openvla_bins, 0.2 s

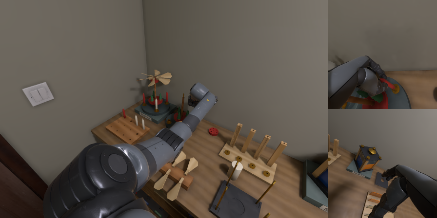R 554 261 190, 0 81 59, 81 -35 48, 96, tips 17 -13 122, 29 106 123, 6 107 125, -18 107 121. L 189 5 919, 0 80 60, -2 60 -80, 0, tips 17 -36 124, 25 -59 124, 6 -45 65, -13 -42 58. Base. Head 54 36. Camera 1472, 0 -81 -59

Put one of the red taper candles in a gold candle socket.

128 128 128 128 128 128 255 128 128 128 128 128 128 128 128 128 128 128 128 128 129 129 130 128 128 0 127 128 128 128 128 128 128 128 128 128 128 128 128 128 128 128 128
